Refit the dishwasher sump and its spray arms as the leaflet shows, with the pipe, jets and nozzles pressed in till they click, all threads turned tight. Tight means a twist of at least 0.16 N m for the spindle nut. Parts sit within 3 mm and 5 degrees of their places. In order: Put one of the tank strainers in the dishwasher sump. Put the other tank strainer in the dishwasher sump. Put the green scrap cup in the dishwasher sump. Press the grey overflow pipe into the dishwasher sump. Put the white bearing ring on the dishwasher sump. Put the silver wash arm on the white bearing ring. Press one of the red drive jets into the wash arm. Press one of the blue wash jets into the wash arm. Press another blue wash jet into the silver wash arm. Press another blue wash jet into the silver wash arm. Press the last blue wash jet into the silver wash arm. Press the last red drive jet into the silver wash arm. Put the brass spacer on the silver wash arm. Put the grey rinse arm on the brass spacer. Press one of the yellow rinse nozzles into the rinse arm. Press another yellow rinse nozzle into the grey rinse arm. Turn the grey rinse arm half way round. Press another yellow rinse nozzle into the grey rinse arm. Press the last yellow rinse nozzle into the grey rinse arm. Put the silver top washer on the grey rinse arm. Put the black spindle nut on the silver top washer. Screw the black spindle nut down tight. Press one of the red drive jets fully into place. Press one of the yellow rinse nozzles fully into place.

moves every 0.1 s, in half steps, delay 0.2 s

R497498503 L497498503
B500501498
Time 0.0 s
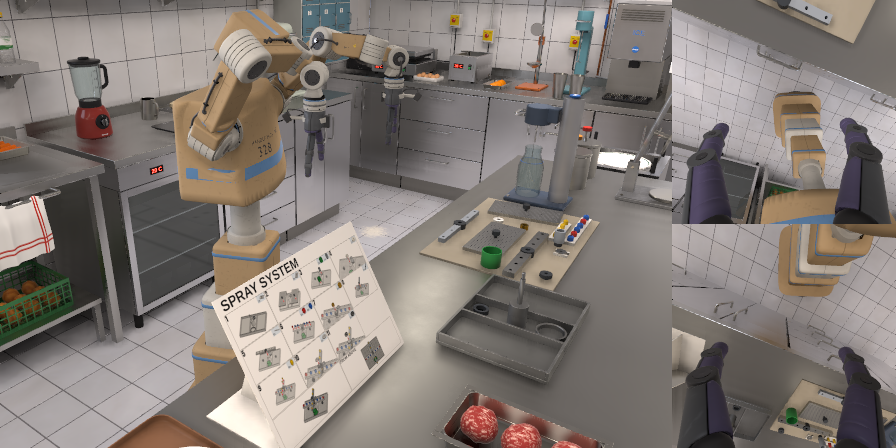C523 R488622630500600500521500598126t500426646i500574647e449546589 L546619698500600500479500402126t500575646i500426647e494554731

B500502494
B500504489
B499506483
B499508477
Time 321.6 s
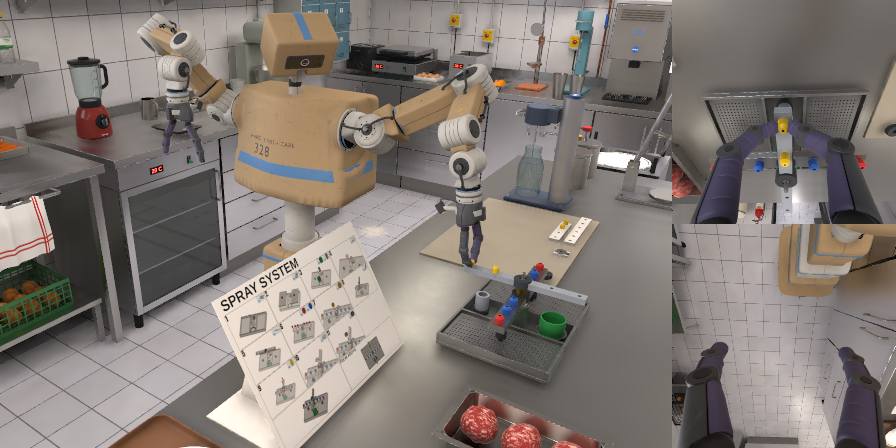C523 R393621651500600500583500444126t500426646i500574647e370546702 L583658559512599490558501582008t500511645i500487646e587566615

hold
Lt500487494i500521491
Lt500501500i500501500
Lt500502500i500498500
Lt500503500i500496500
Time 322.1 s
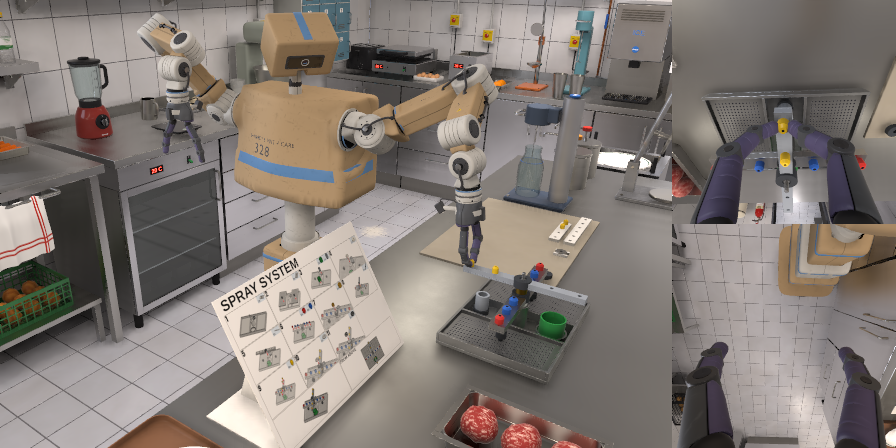C523 R393621651500600500583500444126t500426646i500574647e370546702 L583658559512599490558501582008t500512645i500487646e587566615

Lt500510500i500490500
Lt500524500i500477500
Lt500519500i500482500
Lt500511500
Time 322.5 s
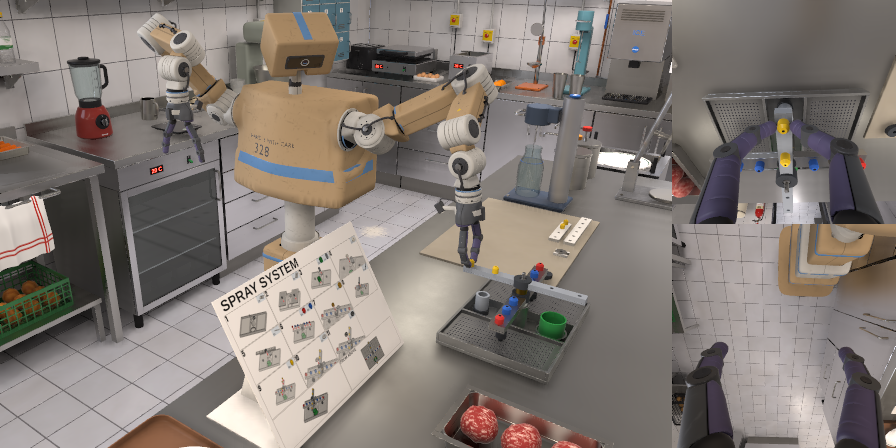C523 R393621651500600500583500443126t500426646i500574647e370546702 L583658559512599490558501582018t500517646i500482646e587566615

Li500497500
hold
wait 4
L501484503
L502462501499500502500
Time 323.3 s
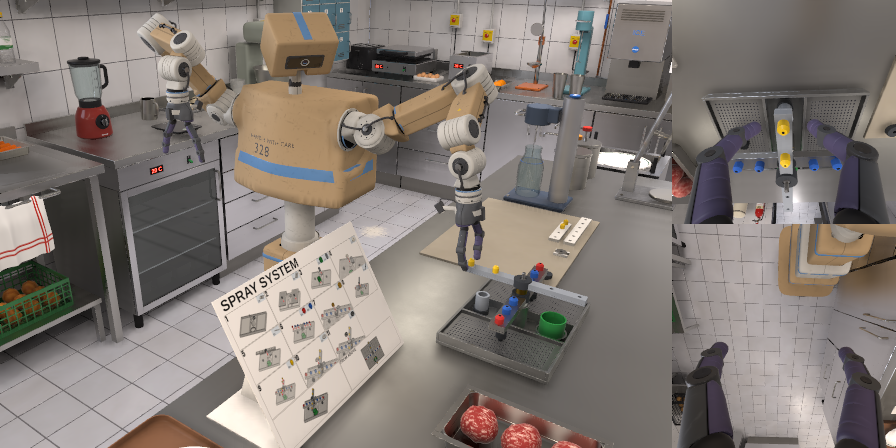C523 R393621651500600500583500444126t500426646i500574647e370546702 L583658559512599490558501582054t500536646i500465647e587566615

L523454486503500503500
L564462458508500508500
L586480441511500511500
L584494440509500510500
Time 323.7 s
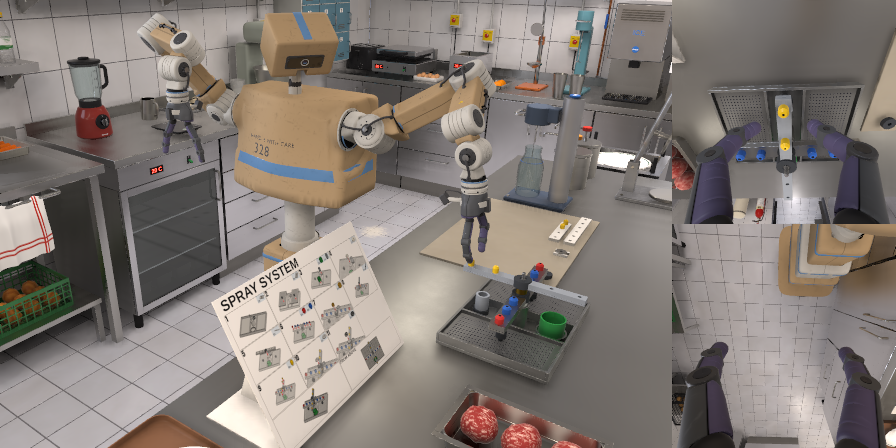C523 R393621651500600500583500443126t500426646i500574647e370546702 L586651557510599492558501582054t500536646i500465647e586564615

L577500446507500509500e456526410
L563502459504500506500e456532418
L549500471503502503500
L529498484
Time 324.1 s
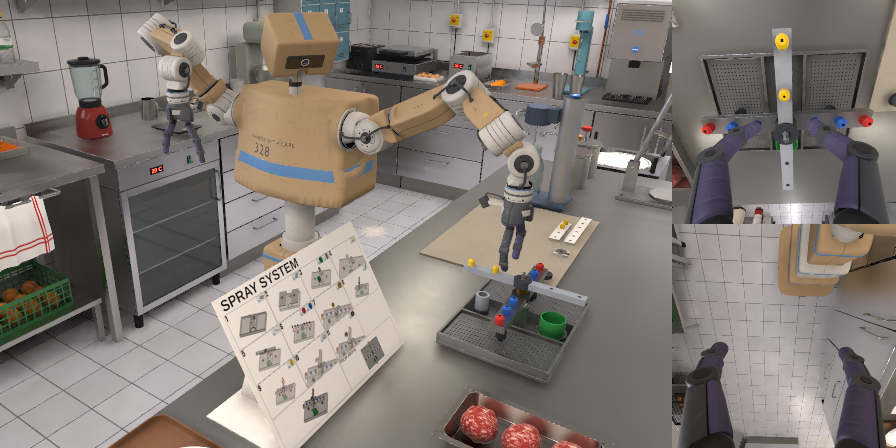C523 R394621650500600500583500444126t500426646i500574647e370546702 L603650544501600499558500582054t500535646i500465647e578568598

hold
hold
hold
L498496504500500500500
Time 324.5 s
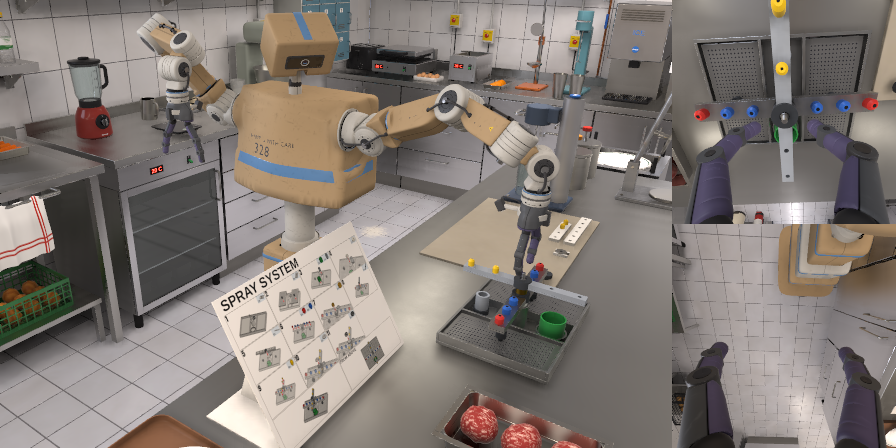C523 R393621651500600500583500444126t500426646i500574647e370546702 L608651541500600500558500581054t500535646i500465647e573573589

hold
hold
hold
hold
